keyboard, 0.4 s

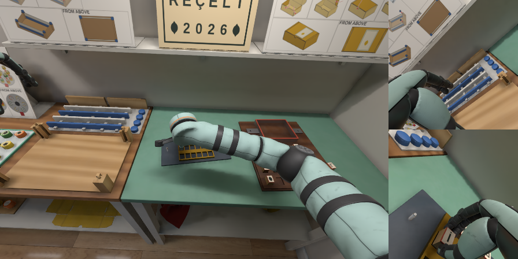R -35 470 393, 1 100 0, -9 0 100, 19, tips 13 23 104, 20 54 106, 5 55 105. L -352 181 272, 0 100 0, 13 0 -99, 81, tips 13 10 103, 18 -89 104, 3 -90 105. Base. Camera 508, 2 70 71, 100 -3 0

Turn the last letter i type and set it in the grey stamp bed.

R> f6 x15
